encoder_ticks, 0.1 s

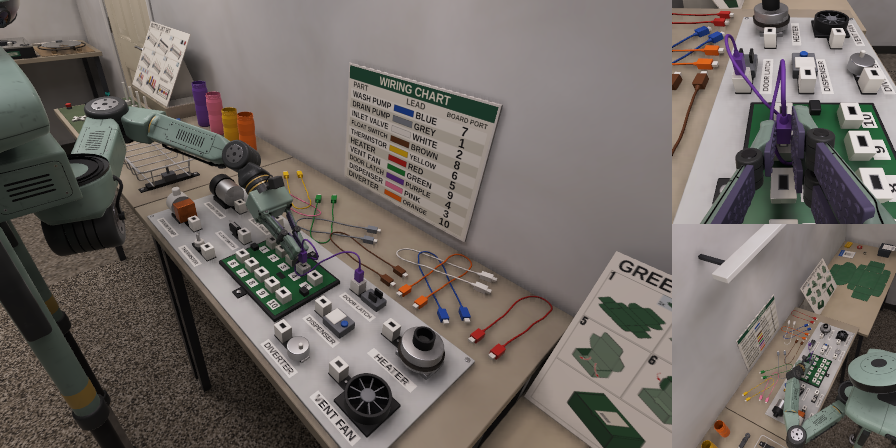R joints -69 100 89 136 42 34 48, 551 -206 936, -3 -85 -52, -100 3 1, 12. Torso joints 617. Base. Camera 159 -737 1450, 57 60 -57, 74 -67 3
1261,3188,3057,3600,2530,2437,2591,12,617,0,0,2048

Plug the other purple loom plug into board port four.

1267,3191,3072,3600,2540,2429,2591,0,617,0,0,2048
